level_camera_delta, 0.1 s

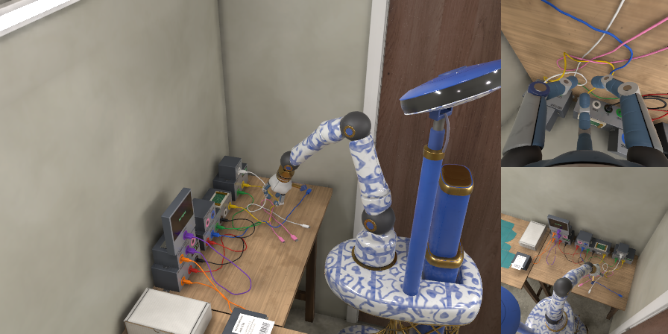R 43 1242 1707, -24 91 35, -65 12 -75, 25, tips 0 -20 147, 18 11 146, -18 11 146. Base. Camera 2189, -2 54 84, 100 4 0

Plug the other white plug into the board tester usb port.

R515502495490528490499t500501500i500500500m500500500 B500500500
